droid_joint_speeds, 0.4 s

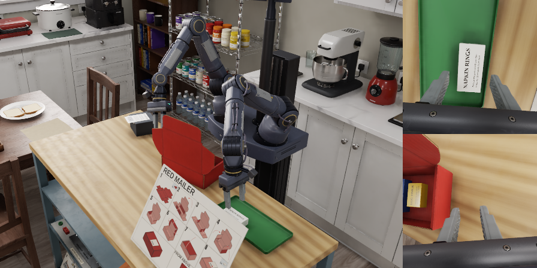R joints -9 21 -17 111 25 32 -44, 486 -172 133, 33 41 -85, 32 -89 -31, 30. L joints -17 62 -74 68 38 67 49, 563 411 94, 0 14 -99, 100 1 0, 62. Torso joints 560. Base. Camera 1497 1282 1075, -58 -66 -48, -76 65 2

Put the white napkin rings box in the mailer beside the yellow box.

[0.00, 0.00, 0.00, 0.00, 0.00, 0.00, 0.00, 0.73, 0.03, 0.05, 0.02, 0.00, 0.04, -0.03, -0.01, 0.39, 0.000, 0.000, 0.000, 0.000]
